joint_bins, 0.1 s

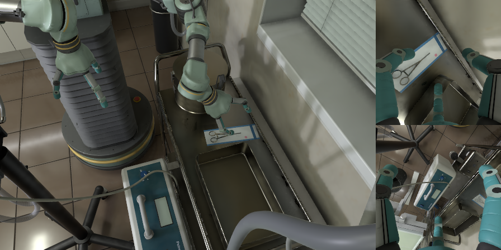R joints 113 0 -99 64 -103 113 115, 539 45 1017, 0 0 -100, 0 100 0, 142, tips 0 -82 147, 71 41 147, -71 41 147. L joints 93 37 -113 61 -146 102 80, 633 486 831, 9 61 -79, 11 78 61, 91, tips 0 54 147, 46 -27 147, -46 -27 147. Torso joints 269. Camera 1171 157 1612, -57 17 -80, 29 96 0

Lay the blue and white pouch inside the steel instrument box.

128 128 128 128 128 128 128 255 128 128 128 128 128 128 128 128 128 126 128 129 127 128 126 129 164 128 128 128 128 128 128 128 128 128 128
